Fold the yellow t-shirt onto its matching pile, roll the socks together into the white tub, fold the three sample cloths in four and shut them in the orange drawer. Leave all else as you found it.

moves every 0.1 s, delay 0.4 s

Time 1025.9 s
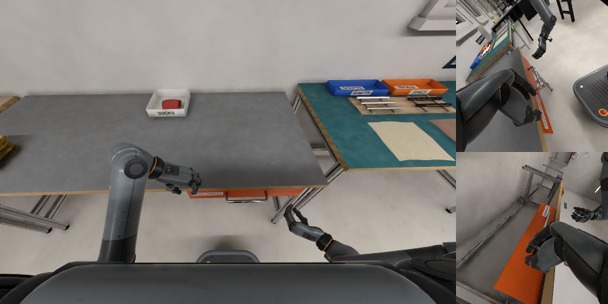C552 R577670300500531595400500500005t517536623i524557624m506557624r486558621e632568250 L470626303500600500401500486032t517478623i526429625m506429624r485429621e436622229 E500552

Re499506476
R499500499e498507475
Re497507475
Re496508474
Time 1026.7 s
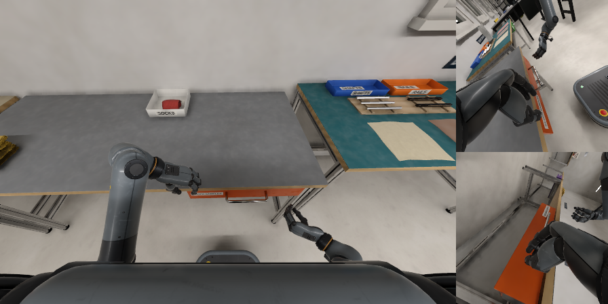C552 R577670300500531595400500500005t517536623i524557624m506557624r486558621e632572229 L471627303500600500401500486032t517478623i526429625m506429624r485429621e436622229 E500552

Re488512474
Re487512475
Re485512476
Re484512478
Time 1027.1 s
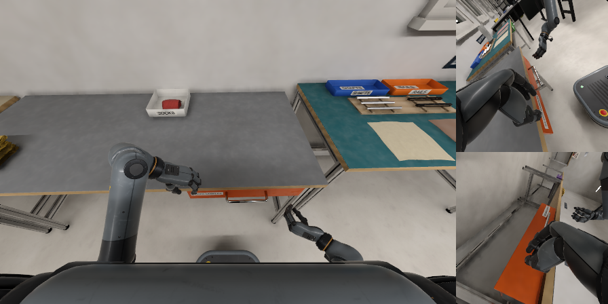C552 R577670300500531595400500500005t517536623i524557624m506557624r486558621e629576218 L471626303500600500401500486032t517478623i526429625m506429624r485429621e436622229 E500552

Re484513480
Re483513481
Re482513482
Re481513484
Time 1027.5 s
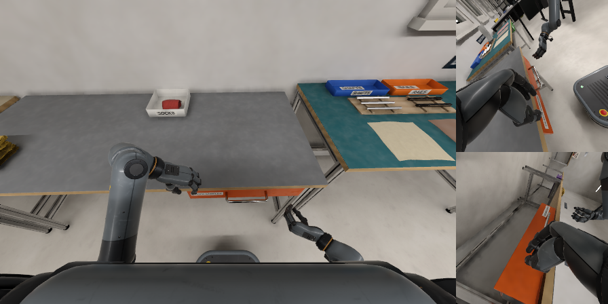C552 R577670300500532595400500500005t517536623i524557624m506557624r486558621e623581207 L471627303500600500401500486032t517478623i526429625m506429624r485429621e436622229 E500552

Re481512485
Re480512487
R500499498499500500500t500494500i501506500m500506500r499506500e485507489 Lt500505500i500495500m500495500r499494500
R500497493497500500500t500488500i501512500m500512500r499510500e495497491 L499500500t500511500i501489500m500490500r499489500
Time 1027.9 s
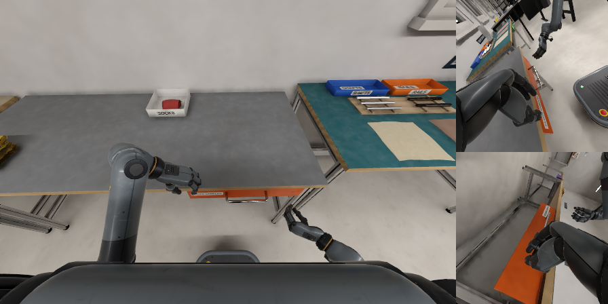C552 R577670300500531595400500500005t517536623i524557624m506557624r486558621e616586199 L471626303500600500401500486032t517478623i526429625m506429624r485429621e436622229 E500552

R500494490495500500500t500484500i502516500m500514500r499515500 L498500499499500500500t500515500i501485500m500485500r499487500e491499501
R501492487494500500500t500482500i502517500m500516500r499517500 L498500499t500517500i502483500m500483500r499485500e487498501
R500491486493500500500t500482500i502517500m500517500r498518500 L497499500499500500500t500518500i502483500m500483500r498483499e488497501
R500489485492500500500t500482500i502517500m500519500r498518500 L497499500498500500500t500518499i502484499m500483500r498481499e489497501
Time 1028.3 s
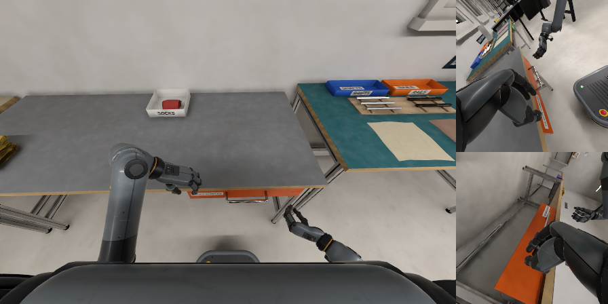C552 R577670300500533594400500500011t517533623i525560624m506560624r486561621e609591193 L471627303500600500401500486037t517480623i526426625m506426624r485426621e436622229 E500552

R501488486491500500500t500482500i502517500m500519500r498517500 L497500499t500515498i501487498m500485500r499484500e489497501
R502487486490500500500t500483500i502517500m500518500r498518500 L497500499498500499500m500491500e489497500
R501486487490500500500t500484498i501515499m500516500r499514500 L496499499e489496500
R501484489490500500500m500511500 L496499499498500500500e489496501
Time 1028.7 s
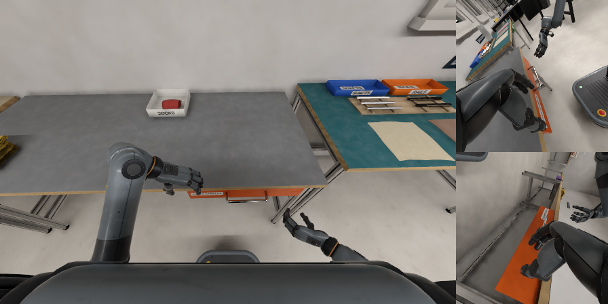C552 R577667294500542591400500500053t517512623i527582625m506581624r484582621e611584189 L470626303500600498401500486080t516501624i528404625m506405625r483406621e432621229 E500552

R501483492489500500500i500504499r500505500 L496499499e489496501
R501483496489500500500 L496499500498500500500e489496501
R501482499489500501500t500499500r500502500 L496500500e489496501
R501480501489500501500 L496500499498500499500e489496500
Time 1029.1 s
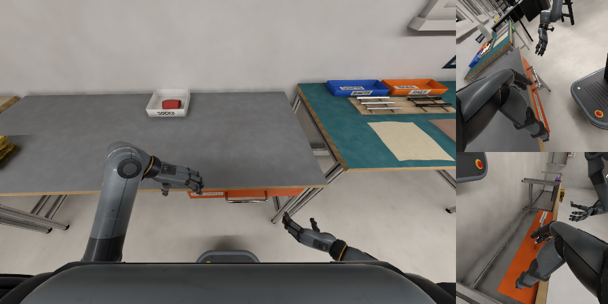C552 R578661287500555584400501500096t517491623i529604624m506604625r482603621e616572188 L468626302501600496401500486096t516513622i529394623m506393625r482393621e427620229 E500552

R499479503491500501500e509477511 L496499499e490496500
R499483503493500500500e497496494 L496499499498500500500e492496500
R500486501494500500500e490509483 L497499499e494497501
R501489499493501500500e487513481 L497499499499500500500e494497500
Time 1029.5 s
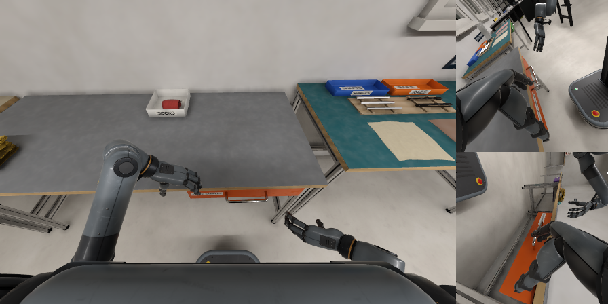C552 R578654285500568573400500500096t517487622i529606623m506607625r482607621e624559193 L466626302501600493401500486096t516513622i529394623m506393625r482393621e422618230 E500552

R501487500491501500500e488513484 L497499499e492496500
R502483501490501500500e492509489 L496499500499500500500e490495500
R502480501490501501500e496503495 L496499500498500500500e489494501
R501480501490501501500e499500499 L496499499e490494501
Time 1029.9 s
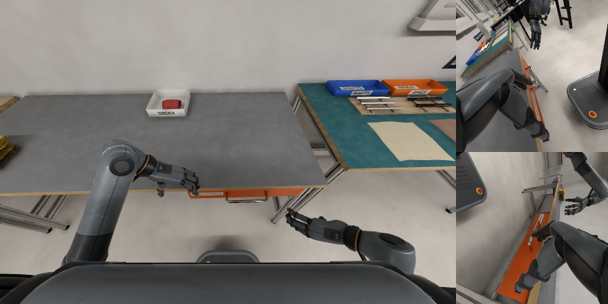C552 R578647286500576565400500500096t517487622i529606623m506607624r482607621e624554193 L465626302501600491401500486096t516513622i529394623m506393625r482393621e419616230 E500552

R501481501491501500500e502499502 L497499499499500499500e490494500
R501482501492501500500e503497504 L497499499499500499500e490494500
R500484501493501501500e503497504 L497499500499500500500e490493500
R499486502494501501500e503498504 L497499500499499500500e490493500
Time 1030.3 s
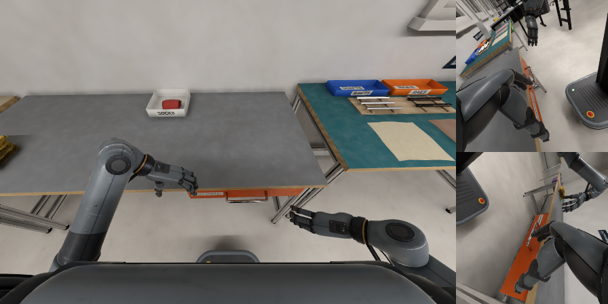C552 R579640286501584554400500502096t517487622i529606623m506607624r482607621e620558188 L463625301501599488401500486096t516513622i529394623m506393625r482393621e415614231 E500552

R500492501e502498502
R500497500499500500500e501498500
Re500500501
hold
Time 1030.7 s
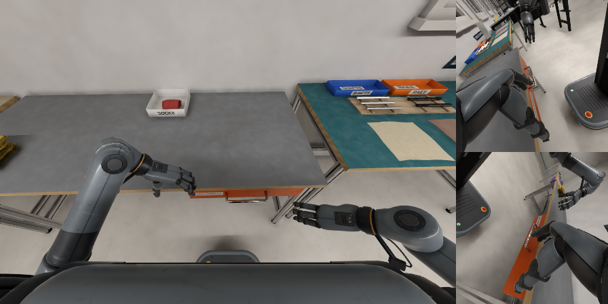C552 R579633286501590544400500503096t517487622i529606623m506607624r482607621e621557189 L462625301502599487401500486096t516513622i529394623m506393625r482393621e411612231 E500552

hold
hold
hold
hold
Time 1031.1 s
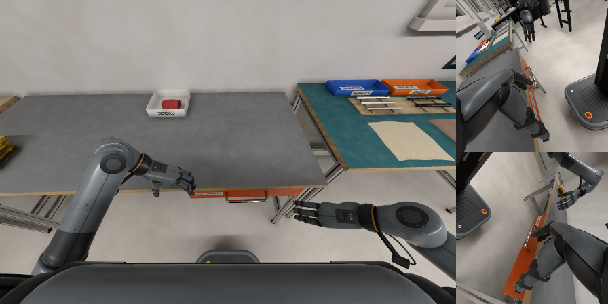C552 R579631286501591542400500503096t517487622i529606623m506607624r482607621e621556189 L462625301502599487401500485096t516513622i529394623m506393625r482393621e409611231 E500552

E503499
E521493
E551483
E585472
E610463
E620460
E612463
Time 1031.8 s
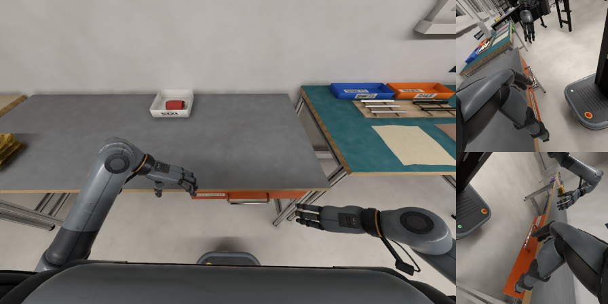C552 R581632282503591542400500508096t517487622i529606623m506607624r482607621e620557184 L465625303502599487401500489096t516513622i529394623m506393625r482393621e409611234 E502551

E586471
E551483
hold
hold
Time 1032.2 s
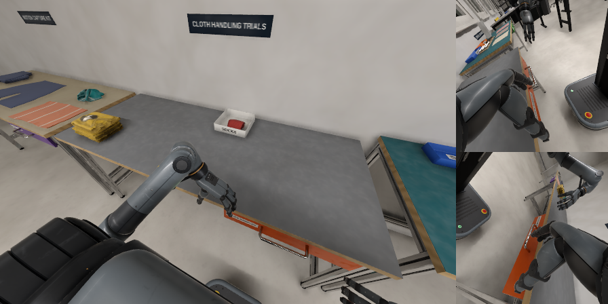C543 R597635243521591536414500550096t517487622i529606623m506607624r482607621e589560138 L501628312496599487406500534096t516513622i529394623m506393625r482393621e421614275 E528543

hold
hold
hold
hold
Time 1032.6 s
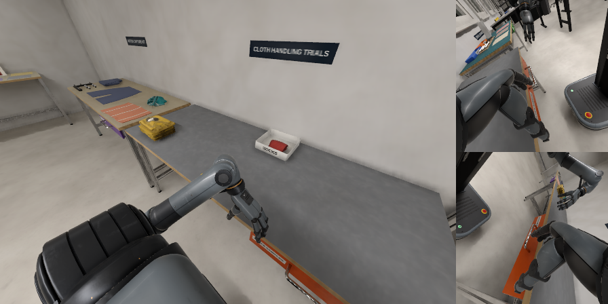C538 R598637221529591531428500569096t517487622i529606623m506607624r482607621e566562121 L521630310493599489416500555096t516513622i529394623m506393625r482393621e434616293 E542538

hold
hold
hold
hold
